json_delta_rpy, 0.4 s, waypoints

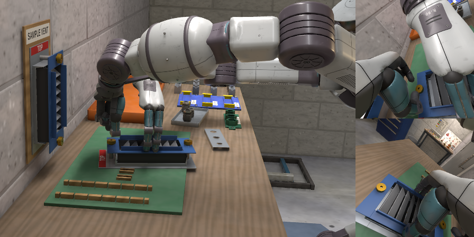R 782 205 70, 3 2 -100, -16 99 1, 97, tips 21 0 153, 30 117 154, 6 118 154. L 892 229 85, 1 -2 -100, -44 90 -2, 16, tips 24 -32 133, 26 -82 135, 9 -54 93. Base. Camera 688 1595 512, 1 -96 -26, -100 -3 5

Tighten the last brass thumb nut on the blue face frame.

{"right": {"position": {"x": 1.6, "y": -0.6, "z": -11.1}, "rotation": {"roll": -0.4, "pitch": 0.2, "yaw": 0.0}, "grip": 0.69, "thumb": {"thumb_x": 2.1, "thumb_y": 28.0, "thumb_z": 0.1}, "index": {"index_x": -0.5, "index_y": -18.0, "index_z": 1.1}, "middle": {"middle_x": -0.7, "middle_y": -10.0, "middle_z": 0.4}}, "left": {"position": {"x": 0.9, "y": -4.5, "z": -15.2}, "rotation": {"roll": 0.1, "pitch": 0.1, "yaw": 1.3}, "thumb": {"thumb_x": -0.1, "thumb_y": -1.1, "thumb_z": -0.5}, "index": {"index_x": 0.2, "index_y": -0.6, "index_z": -0.2}, "middle": {"middle_x": -1.0, "middle_y": 0.0, "middle_z": 0.1}}, "base": {"forward": 0.1, "left": 0.0, "turn_left": 0.0}}
